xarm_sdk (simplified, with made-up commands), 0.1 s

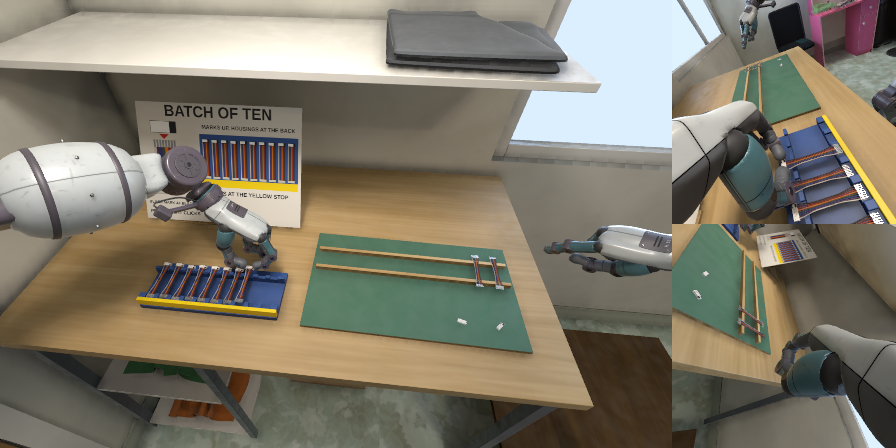R 616 -532 90, 41 -10 -91, 58 80 17, 0, tips 44 96 117, 40 136 150, 8 49 80. L 645 190 37, -24 1 -97, 2 100 0, 3, tips 24 -40 133, 27 -73 135, 9 -56 78. Base. Head 0 46. Camera 203 0 631, 70 0 -72, 0 -100 0
right.set_servo_cartesian([616.2, -532.4, 90.1, 169.1, 22.5, 140.1])
right.set_gripper_position(0)
right.move_thumb(44.5, 95.8, 117.1)
right.move_index(39.9, 135.7, 149.9)
right.move_middle(7.7, 49.4, 80.4)
left.set_servo_cartesian([645.4, 190.4, 36.7, 179.8, -13.6, 179.1])
left.set_gripper_position(24)
left.move_thumb(24.3, -40.5, 133.0)
left.move_index(26.9, -72.6, 135.4)
left.move_middle(8.9, -55.7, 78.2)
base.move(0.0, 0.0, 0.0)
head.move(-0.1, 45.7)

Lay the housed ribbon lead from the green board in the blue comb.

right.set_servo_cartesian([616.3, -532.2, 90.3, 169.1, 22.5, 140.1])
right.move_thumb(44.5, 96.3, 117.6)
right.move_index(39.8, 135.7, 149.9)
right.move_middle(7.7, 49.4, 80.3)
left.set_servo_cartesian([645.1, 189.6, 32.2, 179.2, -13.6, 179.2])
left.set_gripper_position(0)
left.move_thumb(25.2, -46.2, 130.6)
left.move_index(27.9, -67.6, 133.1)
left.move_middle(8.9, -55.7, 78.1)
base.move(0.1, 0.0, 0.0)
